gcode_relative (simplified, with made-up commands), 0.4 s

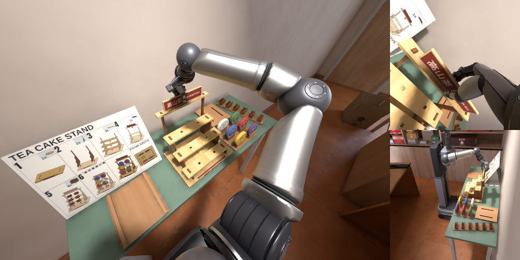R 511 -307 307, -6 -17 -98, 100 -2 -5, 22, tips 13 22 105, 20 57 106, 6 56 105, -9 34 55. Base. Head -39 47. Camera 112 -53 611, 53 -43 -73, -63 -77 0

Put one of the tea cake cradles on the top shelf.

G91 G1 X-1.1 Y0.0 Z45.2 A0.0 B0.0 C0.0 S21.8
